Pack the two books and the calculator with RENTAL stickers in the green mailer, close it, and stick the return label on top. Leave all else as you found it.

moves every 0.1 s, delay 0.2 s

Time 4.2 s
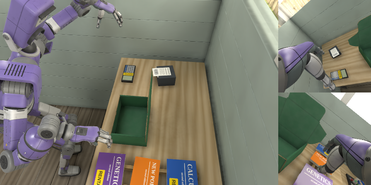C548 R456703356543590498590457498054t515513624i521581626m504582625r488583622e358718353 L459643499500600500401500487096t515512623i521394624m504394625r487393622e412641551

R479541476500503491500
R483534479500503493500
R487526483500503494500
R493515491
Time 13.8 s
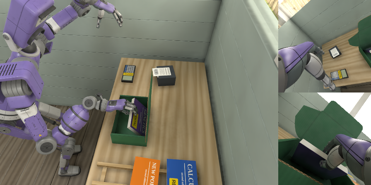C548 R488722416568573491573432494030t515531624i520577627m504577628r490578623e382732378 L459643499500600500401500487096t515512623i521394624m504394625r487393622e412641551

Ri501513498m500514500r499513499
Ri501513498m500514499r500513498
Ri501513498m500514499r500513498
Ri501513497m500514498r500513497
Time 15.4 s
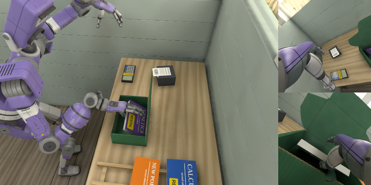C548 R483730416544589494589455491087t515530624i524627613m503639614r487633608e387732380 L459643499500600500401500487096t515512623i521394624m504394625r487393622e412641551

R498516500502500511500e507497500
R498516500502501511500e507498501
R499513500501501509500
R500510500501500507500
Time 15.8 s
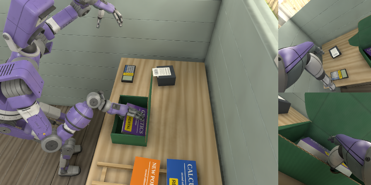C548 R481738416526596497596473488089t515531623i524632609m503639614r487633608e390731381 L459642499500600500401500487096t515512623i521394624m504394625r487393622e412641551

R500507500501500505500
R500505500500500504500
R499502500500500506500
R498501500501500509500
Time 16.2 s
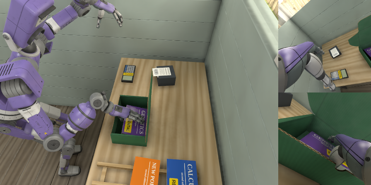C548 R481742416519598498597481488089t515531623i524632609m503639614r487633608e391731381 L460643499500600500401500487096t515512623i521394624m504394625r487393622e412641551

R497499500501500509500
R497496501501500507500
R499483500
R502470500
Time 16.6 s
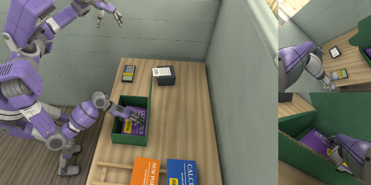C548 R479742417508600499599492488090t515531623i524632609m503639614r487633608e396730383 L460643499500600500401500487096t515512623i521394624m504394625r487393622e412641551

R505459499499500497500
R506457499499500495500r499500500
R506462499499500495500m501501500
R505473500500500496500r498500500
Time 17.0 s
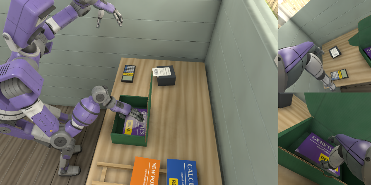C548 R481729416509600499599491488088t515532623i524632609m503639614r487633608e404727384 L460643499500600500401500487096t515512623i521394624m504394625r487393622e412641551

R503484500
hold
Ri501500499
hold
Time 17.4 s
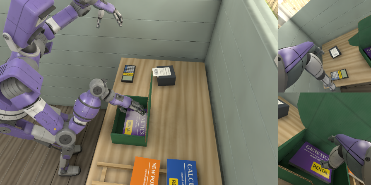C548 R482719416514599498598486488089t515532623i524632609m504640614r485633608e408724385 L460643499500600500401500487096t515512623i521394624m504394625r487393622e412641551

R499500498t500481501i498482511m500475510r503474513
R495495488499500499500i496460517m500458511r503465513
R490488475499499497500i497458515m500460508r502467510
R487483463500499496500i499471506r501482502e488497471
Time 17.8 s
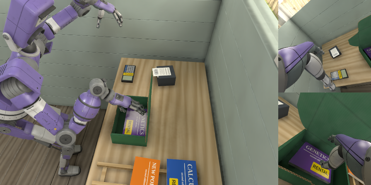C548 R482718416514599498598486488085t515524624i523623615m504626621r486620616e407725384 L460643499500600500401500487096t515512623i521394624m504394625r487393622e412641551

R485481456500500496500t500496500i500484501m500490500r500488501
R486481453499500496500t500496500i500495500m500489500r500488500
R487481452499500495500i500495500m500488500r500488500
R490483451499500495500t500499500m500489500r500495500
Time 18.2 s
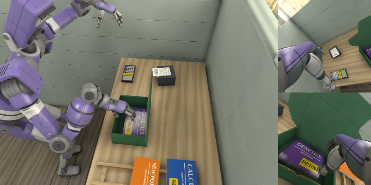C548 R477711399520598498597480488061t515512624i521584625m504593625r488591622e401723371 L459643499500600500401500487096t515512623i521394624m504394625r487393622e412641551

R494484450499500495500t500503500m500495500r500496500
R499487449499500494500t500503500i500498500m500501500
R504489448499500493500t500510500i500494500m500499500
R510494450499499493500t500501500i500499500m500499500
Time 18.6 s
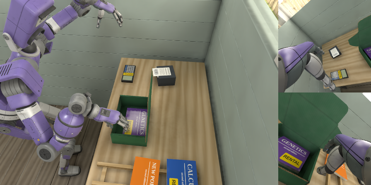C548 R474704378527596497596472489054t515512624i521581625m504581625r488582622e392721361 L459642499500600500401500487096t515512623i521394624m504394625r487393622e412641551

R516498451499499493500i500502500m500498500
R524503455499500493500i500503500
R530507459499500493500
R536512465499500493500e509499503
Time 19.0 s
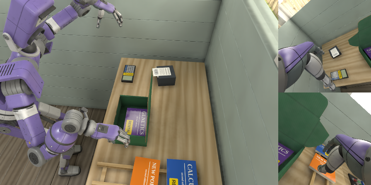C548 R479702357537593497592463491050t515515624i521579625m504581625r488581622e388719357 L459643499500600500401500487096t515512623i521394624m504394625r487393622e412641551

R540516470499500492500
R544519476499500493500
R544520481499500494500
R545521485499500494500
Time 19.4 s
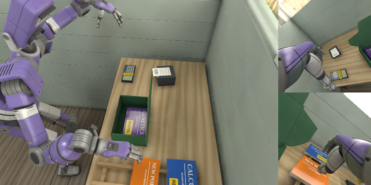C548 R495707343546589496588454492051t515514624i521580625m504581625r488581622e393718357 L459642499500600500401500487096t515512623i521394624m504394625r487393622e412641551

R546523488499500494500
R546524491499500494500
R543523494499500495500
R535519497499500496500
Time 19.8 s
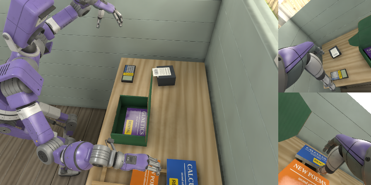C548 R514716336553585496584447492051t515514624i521580625m504581625r488581622e404714360 L459643499500600500401500487096t515512623i521394624m504394625r487393622e412641551

R527514498
R515507500
hold
hold
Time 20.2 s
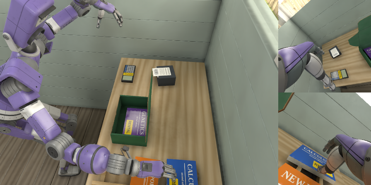C548 R528723334557582495582443493051t515514624i521580625m504581625r488581622e413709362 L460643499500600500401500487096t515512623i521394624m504394625r487393622e412641551

hold
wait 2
R501501501
hold
hold
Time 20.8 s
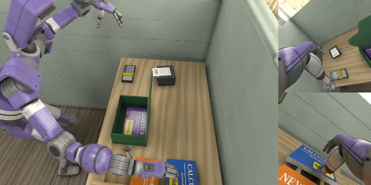C548 R528723334557582495582443493051t515514624i521580625m504581625r488581622e413709362 L460643499500600500401500487096t515512623i521394624m504394625r487393622e412641551

hold
R505513500500500503500
R509526500500500506500
R510528501500500505500
